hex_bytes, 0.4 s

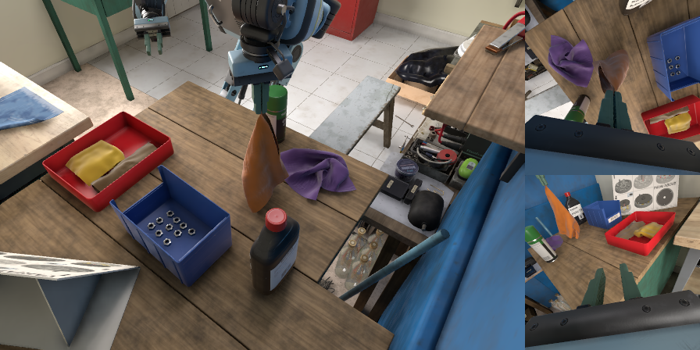R -363 597 1072, 16 34 -93, -99 1 -17, 25. L -9 454 586, -1 100 0, -97 -1 -26, 2. Base. Camera 750, -1 75 66, 100 1 0

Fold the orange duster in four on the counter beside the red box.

800800800800800800C595A88EF68C81380673DFE0800800800
